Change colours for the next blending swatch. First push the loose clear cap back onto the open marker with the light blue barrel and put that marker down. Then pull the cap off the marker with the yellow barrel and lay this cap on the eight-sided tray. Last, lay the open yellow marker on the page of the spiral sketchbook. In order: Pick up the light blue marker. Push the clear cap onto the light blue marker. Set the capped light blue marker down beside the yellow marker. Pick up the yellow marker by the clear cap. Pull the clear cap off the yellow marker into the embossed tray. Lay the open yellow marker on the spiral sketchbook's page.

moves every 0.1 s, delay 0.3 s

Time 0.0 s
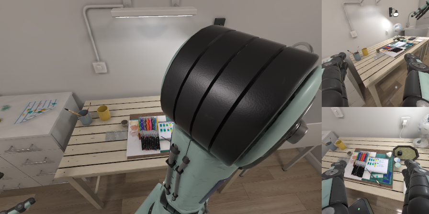C542 R543624371469563571595517525153t500408677i515590678m485590678e515525273 L367644294544514588588513454152t500592677i515409678m485409678e370558201

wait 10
R496509515500495495500
R490519531500489489500t500504500i500496500m500496500
R485527544500485484500t500507500i500493500m500493500
R481530547500484482500t500510500i500490500m500490500
R475530546500484482500t500511500i500490500m500490500
R471530544500483482500t500509500i500489500m500489500
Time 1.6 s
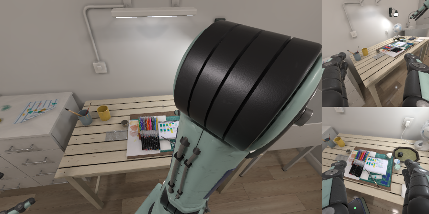C542 R541628377469566569594510533153t500409677i515589678m485589678e519524278 L367644294544514588588513454152t500592677i515409678m485409678e370558201

R467531541501483481500t500507500i500489500m500489500
R465531538501483481500t500506499i500490499m500490499
R466527530501485483500t500506499i500490499m500490499
R470524524500486485500t500506500i500489500m500489500
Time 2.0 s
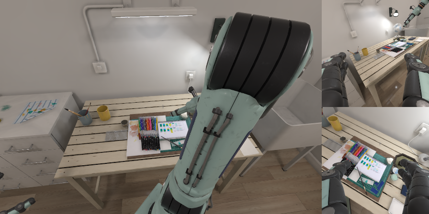C542 R532641395471574561583488554132t500422677i515576679m485576679e531526295 L367644294544514589588513454152t500592677i515409678m485409678e370558201

R474521519500488486500t500507500i500489500m500489500
R482514513501492491500t500508500i500488500m500488500
R490506506501496496500t500509500i500488500m500488500
R496501502500498498500t500509500i500490500m500490500
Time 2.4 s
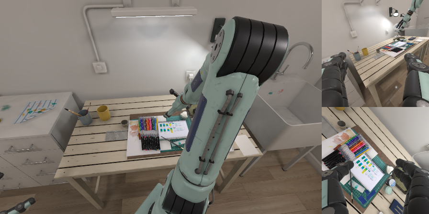C542 R518653408476581554563471572112t500429676i515564678m485564678e537531312 L367644294544514589588513454152t500592677i515409678m485409678e370558201

R497501501500499498500t500509500i500495500m500495500
R497502502500499498500t500509500i500496500m500496500
R497503502500499498500t500509500i500498500m500498500
R497503501500498498500t500501500i500497500m500497500
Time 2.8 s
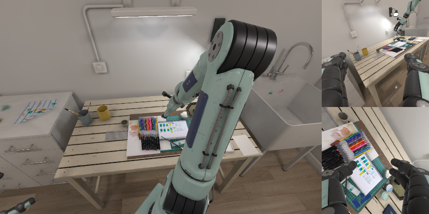C542 R513657412479582553554465576089t500439677i515550678m485550678e538533318 L367644294544514588588513454152t500592677i515409678m485409678e370558201

R497503501t500508499i500491499m500491499
R497503502500499498500t500502500i500499500m500499500
R496502502500498498500t500503500i500499500m500499500
R496502502499498498500t500501501i500504501m500504501
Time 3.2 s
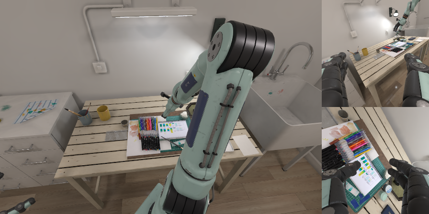C542 R512659413480583553552463577076t500448677i515547678m485547678e538534319 L367644294544514588588513454152t500592677i515409678m485409678e370558201

R496503502499498498500t500501500
R496503501e494501504
R496502501499499498500
R496502501499499497500
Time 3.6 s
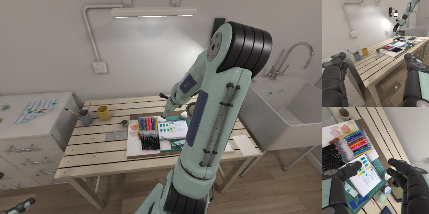C542 R511660413480583552549462578071t500451677i515544678m485544678e539534321 L367644294544514588588513454152t500592677i515409678m485409678e370558201

R496503502499498497500
R495504502500498497500
R495505502500498496500
R495504502500498497500
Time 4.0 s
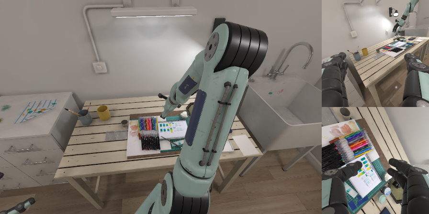C542 R509661414481583552547461579071t500452676i515546678m485546678e537535322 L367644294544514588588513454152t500592677i515409678m485409678e370558201

R496503502500498497500
R497503502500498497500
R497503502
R496503502500499498500
